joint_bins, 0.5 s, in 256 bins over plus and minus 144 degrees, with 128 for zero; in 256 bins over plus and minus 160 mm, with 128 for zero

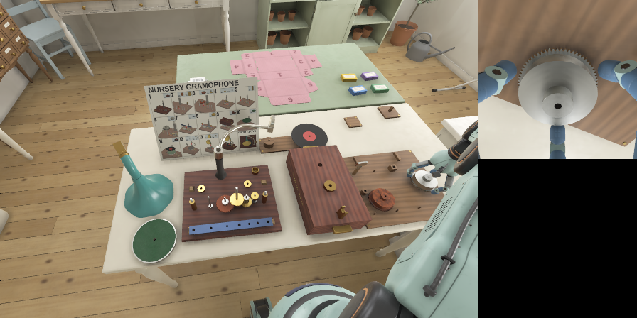R joints 55 70 49 5 58 -56, 372 -562 32, 0 0 -100, 100 -4 0, 88, tips 0 -52 147, 45 26 147, -45 26 146. Torso joints 304. Base. Head -8 54. Camera 43 199 759, 58 -8 -81, -14 -99 0

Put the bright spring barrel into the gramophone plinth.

128 128 128 128 128 128 115 128 139 128 120 123 128 136 123 128 128 128 128 128 128 128
